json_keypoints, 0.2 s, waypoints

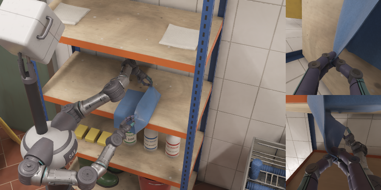R 298 288 1025, 15 99 2, -98 15 -10, 0, tips 0 -1 97, 8 2 98, -8 0 97. L 296 557 1026, 67 16 -73, -71 -17 -69, 0, tips 0 3 97, 8 -1 99, -8 -1 98. Camera 796 -934 2342, -26 70 -66, 94 35 1
{"right": {"points": [279.8, 169.2, 1022.9, 307.4, 286.4, 1025.8, 287.8, 289.4, 1023.7], "thumb": [0.0, -0.6, 96.6], "index": [7.6, 1.8, 98.1], "middle": [-7.6, -0.2, 97.1]}, "left": {"points": [216.3, 538.2, 1113.3, 289.3, 555.5, 1019.0, 303.4, 558.9, 1032.7], "thumb": [0.0, 3.0, 97.1], "index": [7.6, -1.2, 98.8], "middle": [-7.6, -1.0, 97.9]}}

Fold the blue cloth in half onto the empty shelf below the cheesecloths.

{"right": {"points": [256.0, 169.0, 1019.9, 273.0, 288.2, 1023.3, 253.4, 289.4, 1017.3], "thumb": [0.0, 14.7, 86.4], "index": [7.6, -12.6, 89.8], "middle": [-7.6, -12.6, 90.1]}, "left": {"points": [180.2, 543.9, 1108.9, 254.0, 556.7, 1014.6, 268.4, 559.2, 1028.3], "thumb": [0.0, -12.7, 88.1], "index": [7.6, 13.1, 91.1], "middle": [-7.6, 11.2, 91.6]}}
